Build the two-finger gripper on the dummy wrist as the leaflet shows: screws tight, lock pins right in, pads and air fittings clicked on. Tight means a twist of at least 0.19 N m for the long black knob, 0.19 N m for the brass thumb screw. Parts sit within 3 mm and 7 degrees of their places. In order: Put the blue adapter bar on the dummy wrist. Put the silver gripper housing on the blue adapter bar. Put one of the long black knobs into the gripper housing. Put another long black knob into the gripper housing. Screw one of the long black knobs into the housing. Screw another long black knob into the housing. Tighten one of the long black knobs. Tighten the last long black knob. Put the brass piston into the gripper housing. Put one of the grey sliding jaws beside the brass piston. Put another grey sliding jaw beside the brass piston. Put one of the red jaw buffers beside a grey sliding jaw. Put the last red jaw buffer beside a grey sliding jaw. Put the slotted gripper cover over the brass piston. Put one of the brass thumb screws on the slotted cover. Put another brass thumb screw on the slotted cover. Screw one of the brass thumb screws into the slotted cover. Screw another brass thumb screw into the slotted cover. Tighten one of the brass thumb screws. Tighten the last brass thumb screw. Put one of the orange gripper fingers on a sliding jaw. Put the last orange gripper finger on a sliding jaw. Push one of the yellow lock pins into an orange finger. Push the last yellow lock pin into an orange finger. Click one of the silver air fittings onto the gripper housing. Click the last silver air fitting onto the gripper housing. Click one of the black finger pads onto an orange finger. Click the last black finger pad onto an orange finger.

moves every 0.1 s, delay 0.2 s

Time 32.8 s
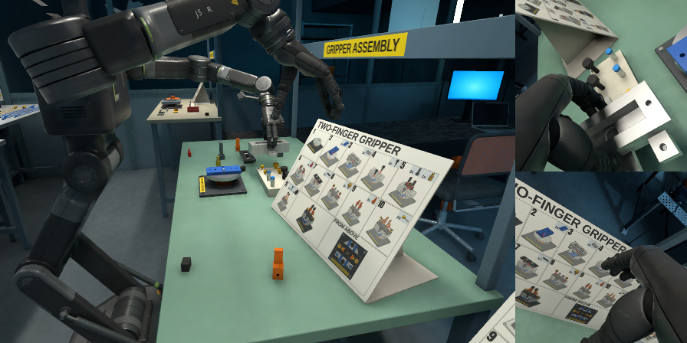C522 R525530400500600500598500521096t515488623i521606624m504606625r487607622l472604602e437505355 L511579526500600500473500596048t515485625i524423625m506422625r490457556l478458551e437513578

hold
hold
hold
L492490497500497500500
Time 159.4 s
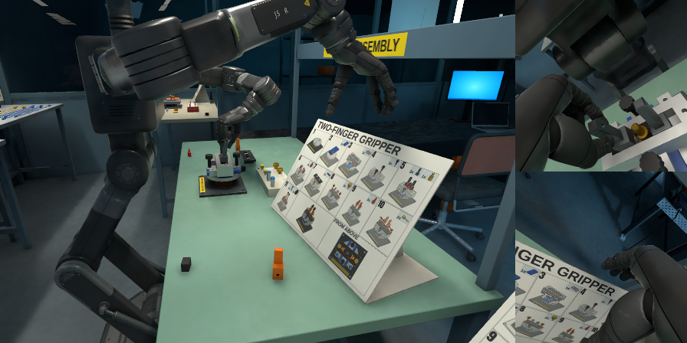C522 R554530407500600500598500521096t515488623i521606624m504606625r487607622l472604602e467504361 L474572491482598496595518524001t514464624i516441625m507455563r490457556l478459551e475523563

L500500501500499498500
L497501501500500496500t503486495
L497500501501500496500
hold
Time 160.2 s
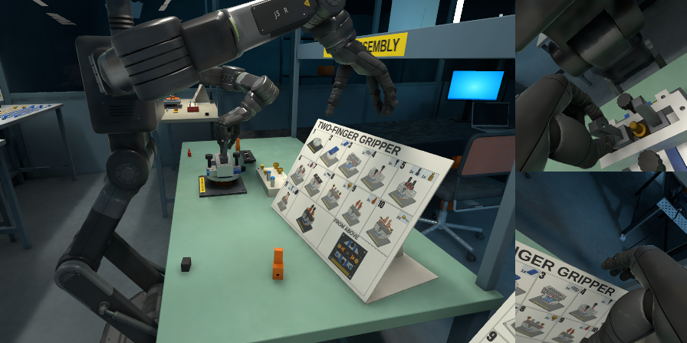C522 R554530407500600500598500521096t515488623i521606624m504606625r487607622l472604602e467504361 L474572491487599497596514524001t515464624i516441625m507455563r490457556l478459551e475523564

L494506500501500492500
L496506502501500496500
L498505503
L499503502
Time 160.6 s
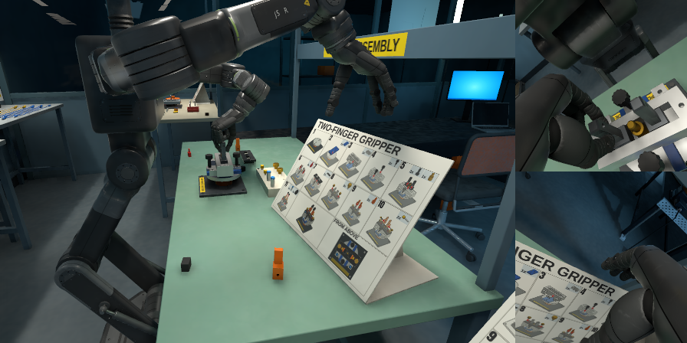C522 R554530407500600500598500521096t515488623i521606624m504606625r487607622l472604602e467504361 L472575490499600500597501524001t515464624i516441625m507455563r490457556l478459551e475520565

L499501501
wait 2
Lt501493498i501507498
Lt500499500i500500501
Lt500501500i500499500
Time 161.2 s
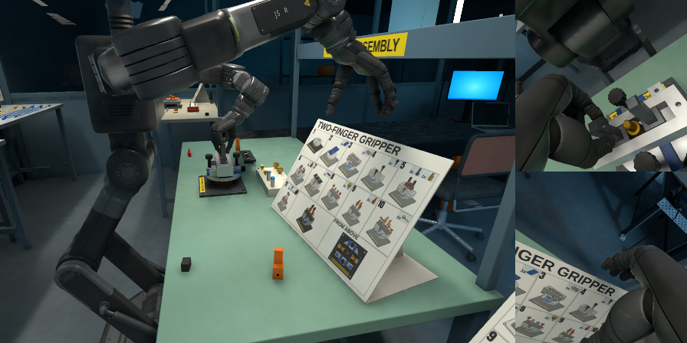C522 R554530407500600500598500521096t515488623i521606624m504606625r487607622l472604602e467504361 L472577491499600501597500524003t515465624i516439626m507455563r490457556l478459551e474521565

Lt500502500i500499500
Lt500502500i500498499
L498498501t500503500i500497500
L498490502t500503500i500496500
L497480505t500504500m500500502r500501502l501501502
L493472512t500504500m500500504r500502506l501502505
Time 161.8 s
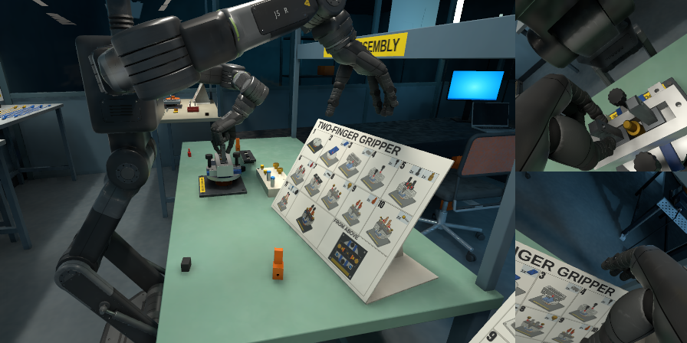C522 R554530407500600500598500521096t515488623i521606624m504606625r487607622l472604602e467504361 L472576491499600501597500524007t515468624i516437625m507455563r490457556l478459551e474521565

L487469521t500504500i499498500m500500506r500501504l500501504e494482520
L480474535499498500500t500504500i499497500m500501504r500502504l500501502e485485537
L475483545499494500500m500502505r500501505l500500502e476490549
L472494550498484500500m499501505e462498563
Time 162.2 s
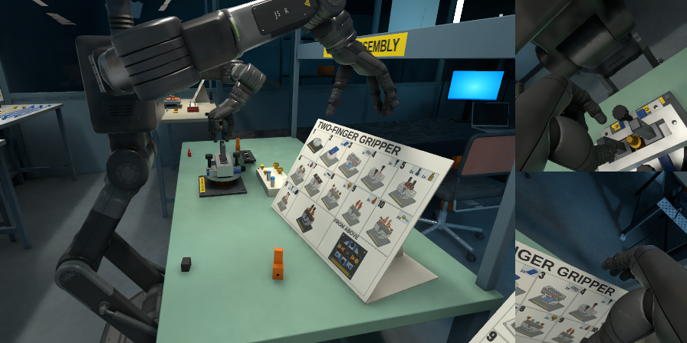C522 R554530407500600500598500521096t515488623i521606624m504606625r487607622l472604602e467504361 L469566496500600500597500524013t514473624i515434625m507455568r490459560l478460555e473516570

L472502549497475499500m499500505r500499503e450503566
L473506548496470498500m500500502r500500502l501500502e436505569
L473509547496469498500m500500502r500500501e426503563
L473509545496470498500
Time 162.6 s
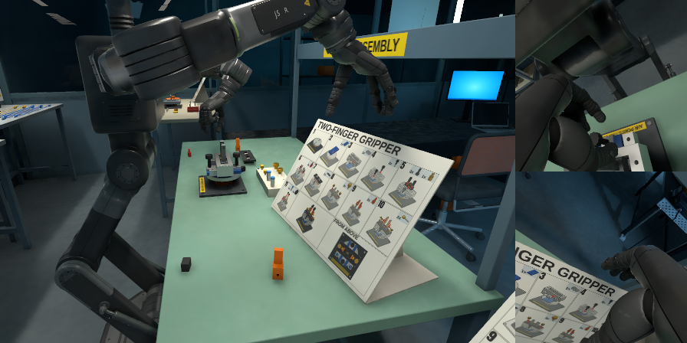C522 R554530407500600500598500521096t515488623i521606624m504606625r487607622l472604602e467504361 L459564515502600497589500546016t514475624i515431625m506457573r490460565l478460557e459514593

L473509546496469497500l500500501
L473509545497470496500m500499500
L473510546497469496500
L472510546498469496500
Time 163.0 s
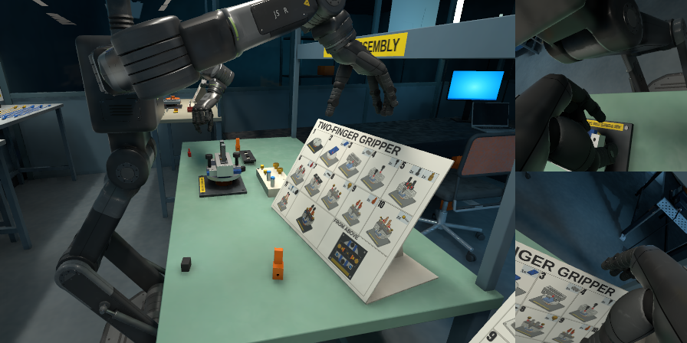C522 R554530407500600500598500521096t515488623i521606624m504606625r487607622l472604602e467504361 L449568532508599493562500578016t514475624i515431625m506457574r490460566l479461559e427515615

L473510546498469496500
L475510546499470496500e398482480
L475510546499470496500e403481468
L475511544500470495500e413481459
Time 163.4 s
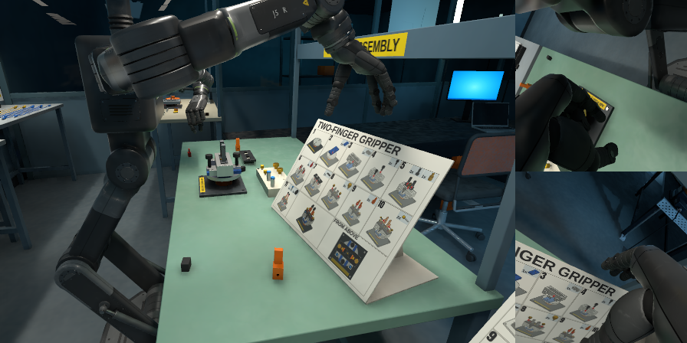C522 R553529407500600500598500521096t515488623i521606624m504606625r487607622l472604602e467504361 L438572550516599495525501597016t514475624i515431625m506456574r490460566l478461559e383511619

L474514543501469495500e424482453
L475519542502469496500e440485454
L477523540502471496500e455493458
L481530536501481498500
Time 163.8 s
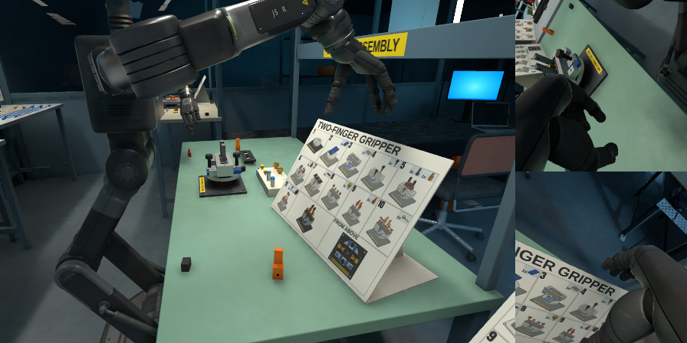C522 R553529407500600500598500521096t515488623i521606624m504606625r487607622l472604602e467504361 L428577567523597503483501599016t514475624i515431625m506456574r490460566l478461559e348504603

L485537530500491499500
L490538521500498500500
L495533511
L498519504
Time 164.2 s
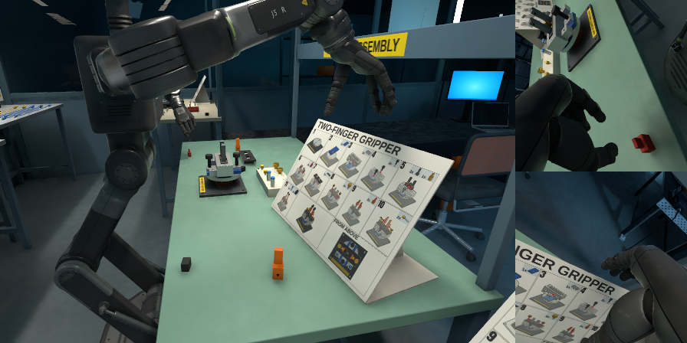C522 R553529407500600500598500521096t515488623i521606624m504606625r487607622l472604602e467504361 L420590580525596510461501592016t514475624i515431625m506456574r490460566l478461559e337503592

L500507501
hold
hold
hold
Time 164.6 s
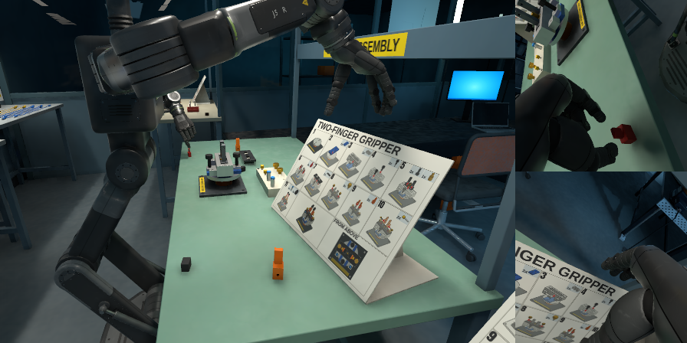C522 R553529407500600500598500521096t515488623i521606624m504606625r487607622l472604602e467504361 L419597582525596510461500592016t514475624i515431625m506456574r490460566l478461559e339506595

hold
hold
L503500500
hold
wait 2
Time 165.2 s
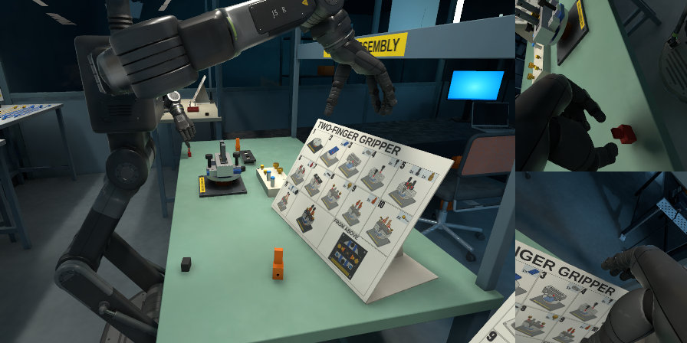C522 R553529407500600500598500521096t515488623i521606624m504606625r487607622l472604602e467504361 L419597582525596510461500592016t514475624i515431625m506456574r490460566l478461559e339506595

L502506500500499501500
L502513500t500498500i500502500
L502514500t500496500i500505500
L501510501
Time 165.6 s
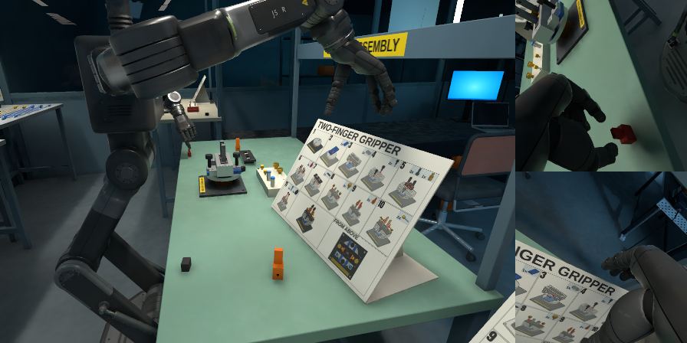C522 R553529407500600500598500521096t515488623i521606624m504606625r487607622l472604602e467504361 L420599582524597510461500592016t514475624i515431625m506456574r490460566l478461559e340506596

L501505501t501500500i500501500
Lt501496499i501505499m500500499r500500499
Lt500499500i500501500m500500501r500500501
Lt500499500i500502500m499500500r500499500
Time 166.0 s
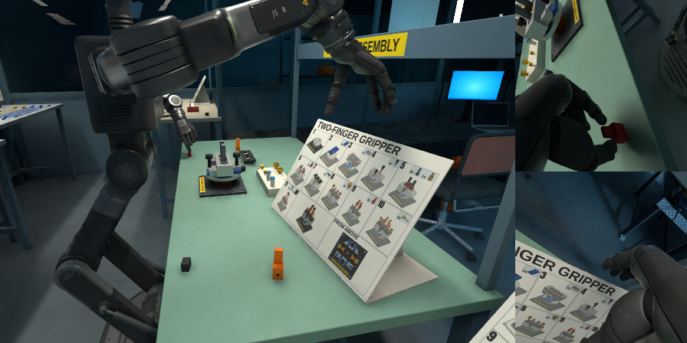C522 R553529407500600500598500521096t515488623i521606624m504606625r487607622l472604602e467504361 L420602582524597510461500592011t515472624i515435625m506456574r490460566l478461559e342508598

Lt500496499i500505499m500500499r500499498l501500499
Lt500498500i500504500m500500501r500499500l501500501
Lt500498501m500500501r500500501
Lt500499501i500502501
Lt500497500i501504500
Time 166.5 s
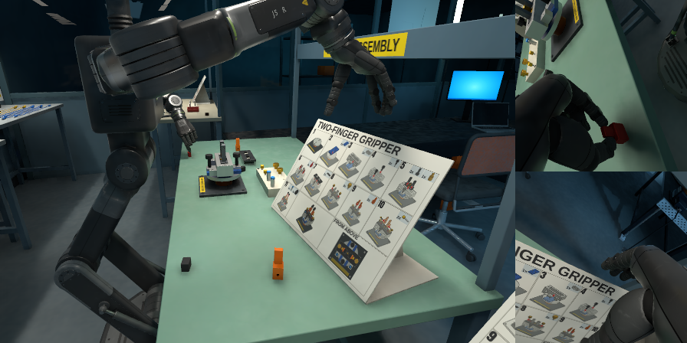C522 R553529407500600500598500521096t515488623i521606624m504606625r487607622l472604602e467504361 L420602582524597510461500592005t515468623i516440625m506456573r490459565l479461559e342508598

L501499500t500495500i501505500
L501497500t500497499i500503499
L501493500t501493498i501507497m500500498r500500498l500500498
L501487500t501489497i502511496m500500497r500500497
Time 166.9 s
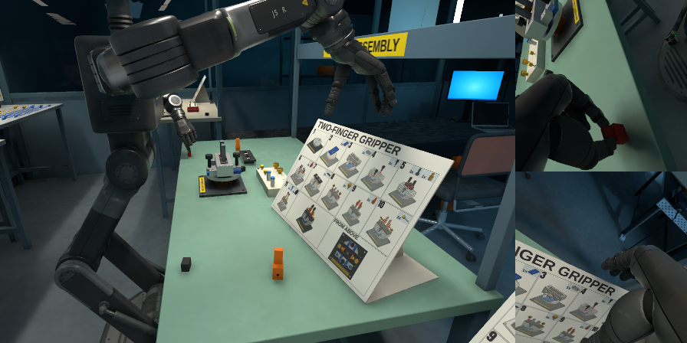C522 R553529407500600500598500521096t515488623i521606624m504606625r487607622l472604602e467504361 L420602582524597510461500592004t515468624i516442626m506456575r490459566l479461560e342508598

L501484500t501488496i502511496l500500497
L501488500m500500497r500500497
Lm500500497r500500497l501500498
L501499500t501489497m500500497r500500497l501499498
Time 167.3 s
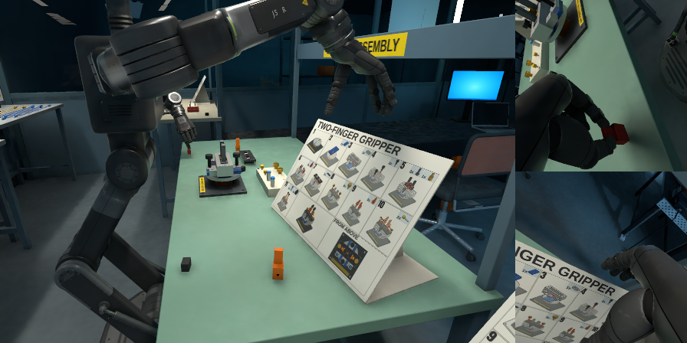C522 R553529407500600500598500521096t515488623i521606624m504606625r487607622l472604602e467504361 L420598582524597510461500592002t515467624i516442625m506456572r490459564l479461558e340506596

Lm500500497r500500497l501499498
Lm500500497l500500498
L501493500500501500500m500500497r500500497l500500498
L502482499500503500500
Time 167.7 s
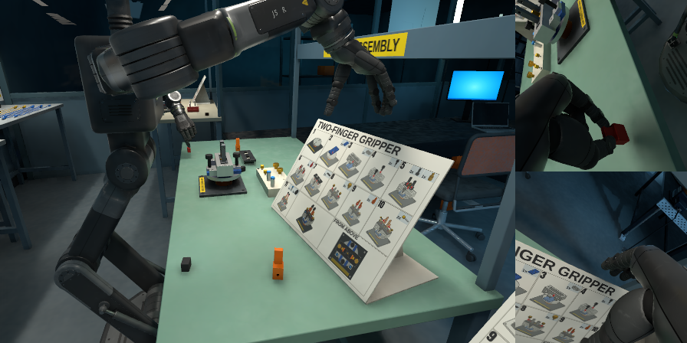C522 R553529407500600500598500521096t515488623i521606624m504606625r487607622l472604602e467504361 L420597582524597510461500592002t515466624i516442625m506456568r490459560l479460555e340506596

L507469495499507501500m500500497r500499497l500499498
L514460490498511501500
L522458483498516502500
L529459476498518502500m500499498r499499499l500499499e526506523
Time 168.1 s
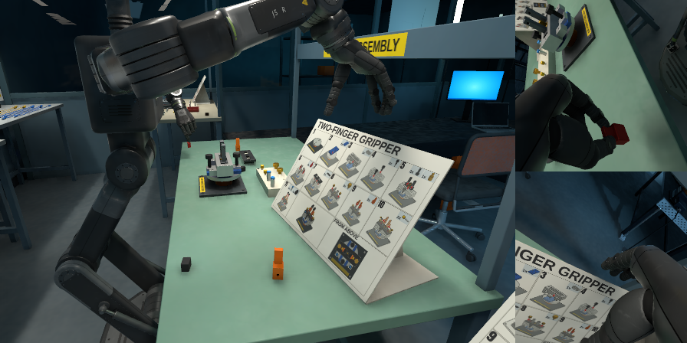C522 R553529407500600500598500521096t515488623i521606624m504606625r487607622l472604602e467504361 L421589581524597508466500594002t515466624i516442625m506456565r490459557l479459552e339504595

L535465471498519502500
L539470468497519502500
L541474465497520502500
L542477463498519502500
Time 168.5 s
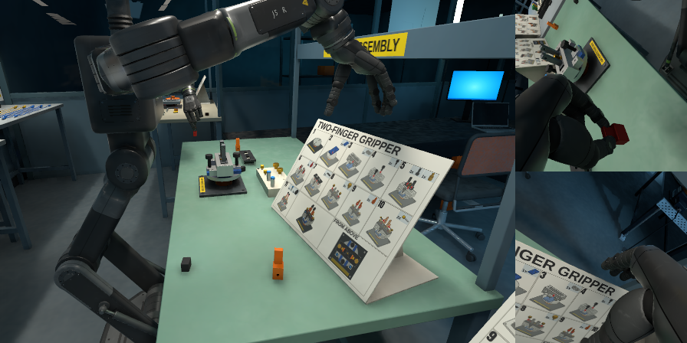C522 R553529407500600500598500521096t515488623i521606624m504606625r487607622l472604602e467504361 L433574571523597500489502599003t515466624i516442625m506455563r490458556l478458551e348505602

L541479462498519502500
L539480460498519502500
L537479458498519502500
L533479456499519502500
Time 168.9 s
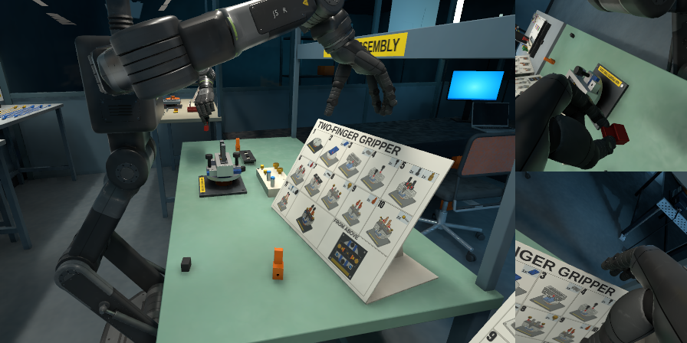C522 R553529407500600500598500521096t515488623i521606624m504606625r487607622l472604602e467504361 L449565557518598492516505599003t515466624i516442625m506455563r490458556l478458551e375510617

L529478453499519503500e585501494
L526479452499519503500e583497485
L522479449499519503500e579493478
Re500502500 L519480448499519502500e575493470
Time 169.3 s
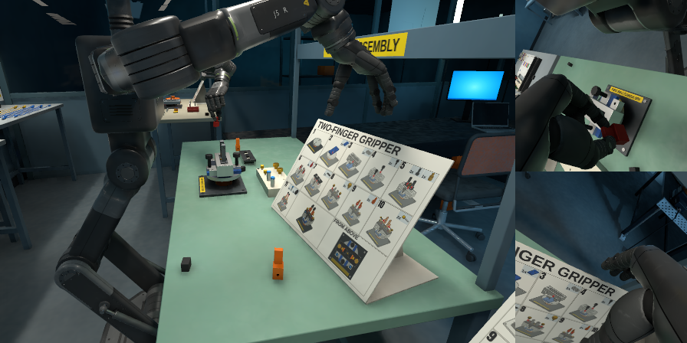C522 R553529407500600500598500521096t515488623i521606624m504606625r487607622l472604602e467504361 L463556537510598486543508590003t515466624i516442625m506455563r490458556l478458551e417511617

L515479447499518502500e570492463
L511480446499519502500e566492458
L509481445500519502500e561490451
L507487445500519503500t502489497r500499499e556494447
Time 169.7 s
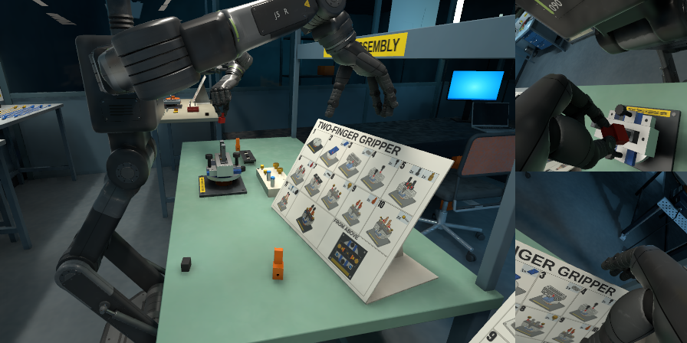C522 R554530407500600500598500521096t515488623i521606624m504606625r487607622l472604602e467505361 L469549518504599483562511578003t515466624i516442625m506455563r490458556l478458551e439509608

L508495444500519503500e551498442
L507511448500519503500
L506528456501519502500
L504541468500518502500
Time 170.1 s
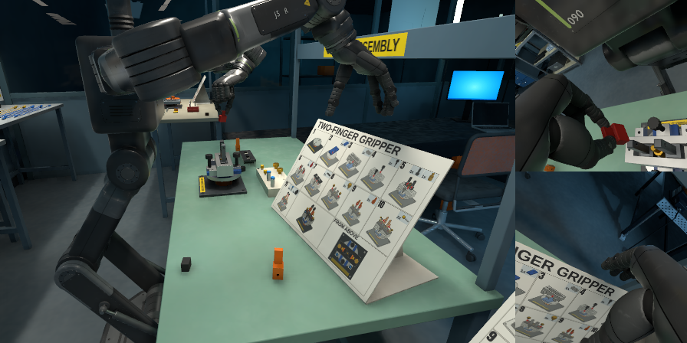C522 R554530407500600500598500521096t515488623i521606624m504606625r487607622l472604602e467505361 L473545496495599484580514559003t516466624i516442625m506455563r490457556l478458551e463506588

L502550481500518502500e516528460
L500551492501517502500e510525468
L499545498501514501500e506520476
L499538500501510500500
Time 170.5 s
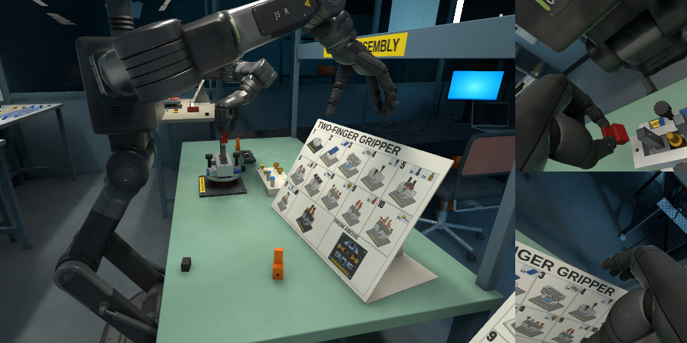C522 R554530407500600500598500521096t515488623i521606624m504606625r487607622l472604602e467505361 L475562484487598487591517538003t516466624i516442625m506455563r490457556l478458551e474516568

L499524500500506500500
hold
L499502501
hold
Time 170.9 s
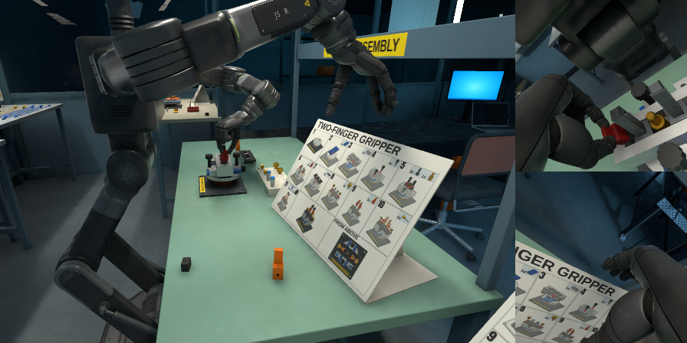C522 R554530407500600500598500521096t515488623i521606624m504606625r487607622l472604602e467505361 L475575484485598490595518526003t516466624i516442625m506455563r490457556l478458551e475523561

hold
hold
hold
L497499501
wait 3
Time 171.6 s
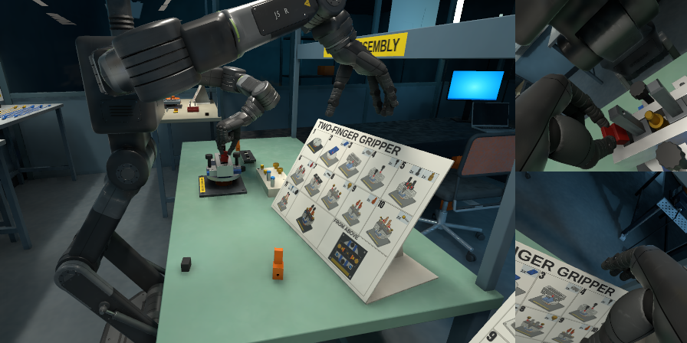C522 R554530407500600500598500521096t515488623i521606624m504606625r487607622l472604602e467505361 L474575484485598490595517526003t516466624i516442625m506455563r490457556l478458551e475524561

L498499501500500499500
L498501501500500498500
L498502501
L499503501
hold
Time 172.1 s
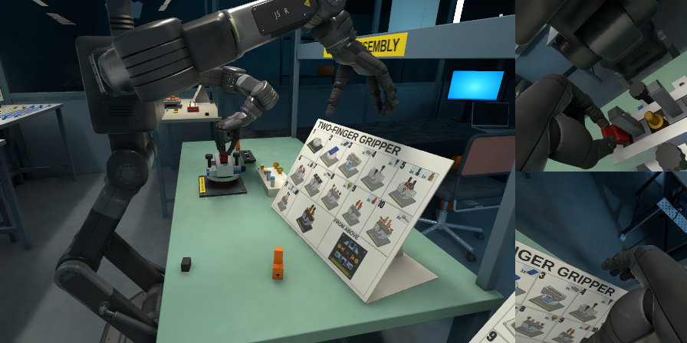C522 R554530407500600500598500521096t515488623i521606624m504606625r487607622l472604602e467505361 L474576484486599490595516526003t516466624i516442625m506455563r490457556l478458551e475524561

hold
L500499500
L501500499499500499500
L499501501496500496500
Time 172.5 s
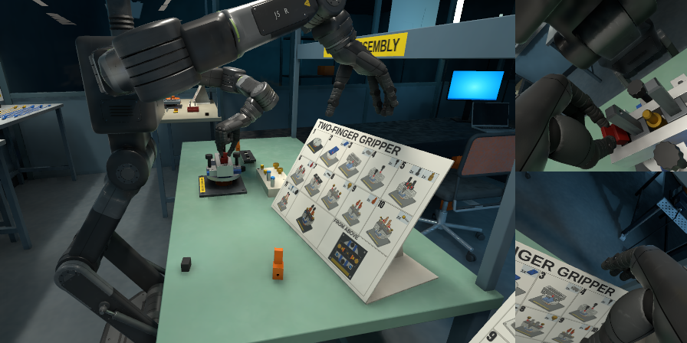C522 R554530407500600500598500521096t515488623i521606624m504606625r487607622l472604602e467505361 L474577484486599490595516526003t516466624i516442625m506455563r490457556l478458551e475524561

L497502503494500493500
L496501504495500494500
hold
L499500501499500500500
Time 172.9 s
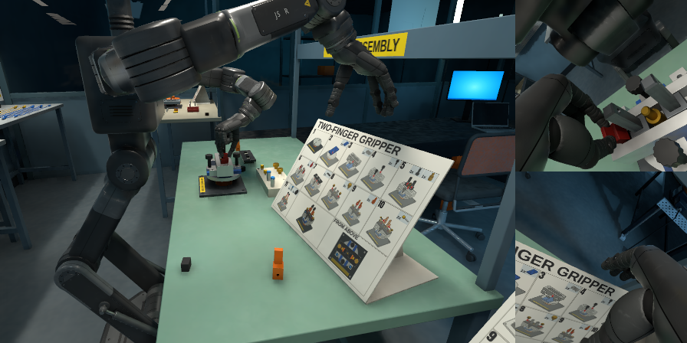C522 R554530407500600500598500521096t515488623i521606624m504606625r487607622l472604602e467505361 L474577484492599485596511525003t516466624i516442625m506455563r490457556l478458551e474524564

hold
hold
L496501502497500495500
L494504505494500490500
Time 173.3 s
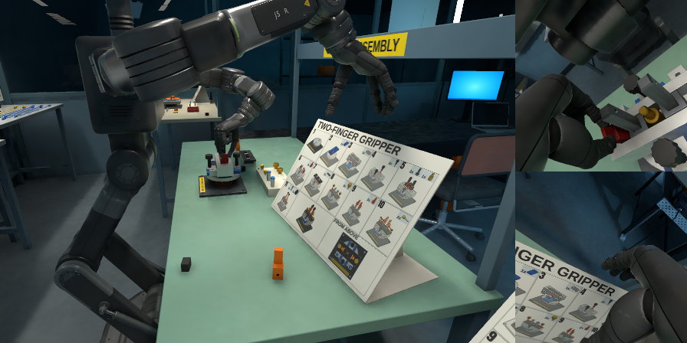C522 R554530407500600500598500521096t515488623i521606624m504606625r487607622l472604602e467505361 L474578484493598483596511525003t516466624i516442625m506455563r490457556l478458551e474525565

L493507506493500489500
L494508505493500492500e493502515
L496508503
L498506502498500498500
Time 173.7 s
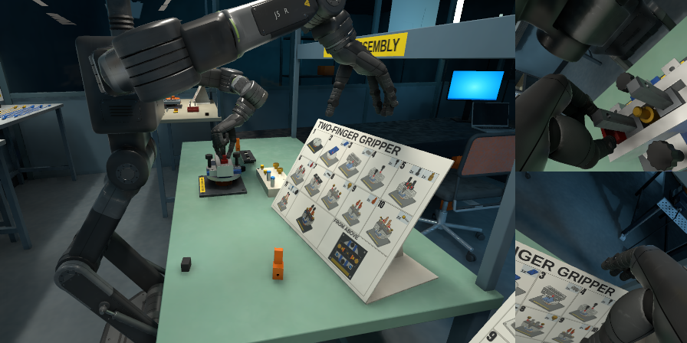C522 R554530407500600500598500521096t515488623i521606624m504606625r487607622l472604602e467505361 L473580485504597477597502524003t516466624i516442625m506455563r490457556l478458551e472525570

L499504501
hold
hold
hold
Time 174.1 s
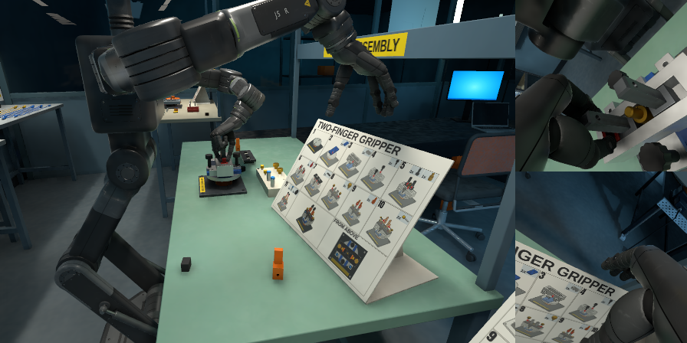C522 R554530407500600500598500521096t515488623i521606624m504606625r487607622l472604602e467505361 L473582486507596474597500524003t516466624i516442625m506455563r490457556l478458551e470526573

hold
hold
hold
L499499500500501500500t501494498i501505498
Lt499500500i500501500
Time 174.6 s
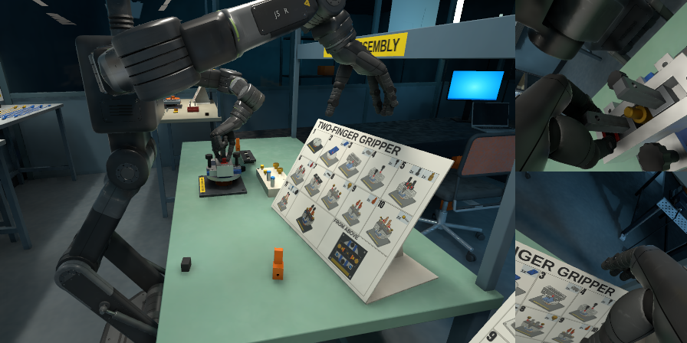C522 R554530407500600500598500521096t515488623i521606624m504606625r487607622l472604602e467504361 L473582486507596474597500524003t516466624i516442625m506455563r490457556l478458551e470526573

Lt500501500i500499500
Lt500502500i500499500
Lt501502500i500498500
L499497501t500503500i499497500
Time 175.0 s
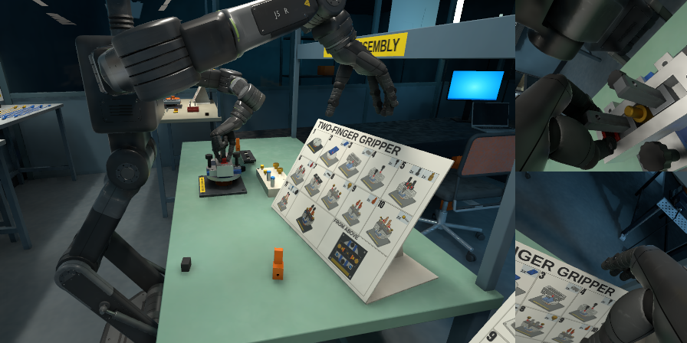C522 R554530407500600500598500521096t515488623i521606624m504606625r487607622l472604602e467504361 L473582486506596474597500523005t516468624i516441626m506455563r490457556l478458551e470526572

L499488501500497500500t500505500i499493500m500501504r500501504l501502502
L500477502500492500500t499501500i499497500l500501503
L503466504500482500500t499504500i499494500m500501508r500502507l501502506
L507460507500473500500m500500505r500501504l500501504e491475525
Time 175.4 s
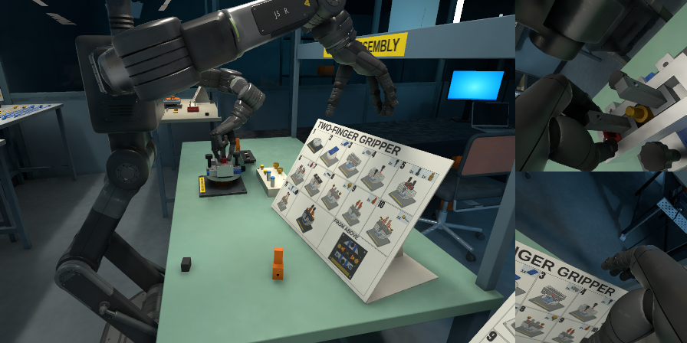C522 R554530407500600500598500521096t515488623i521606624m504606625r487607622l472604602e467505361 L473581486506596474597500525010t516471624i516438626m506455563r490458556l478458551e470526573

L515460512500467500500m500500504e487472529
L522464517500465500500i500499500m500500502r500500502l500500502e484475529
L530475522500465500500m500500502r500500502e481480530
L535487524500465500500m500500502r500500502
